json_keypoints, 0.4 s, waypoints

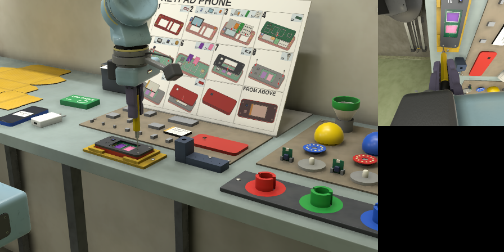R 392 -167 104, -1 0 -100, 97 25 -1, 12. Base. Camera -332 -830 421, 76 56 -34, 59 -81 -2
{"arm": {"points": [393.2, -166.8, 223.8, 376.7, -170.6, 103.9, 407.4, -162.7, 103.6]}, "base": [0.0, 0.0, 0.000]}

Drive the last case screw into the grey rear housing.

{"arm": {"points": [394.9, -170.2, 223.2, 386.7, -176.8, 103.3, 400.5, -162.3, 103.2]}}
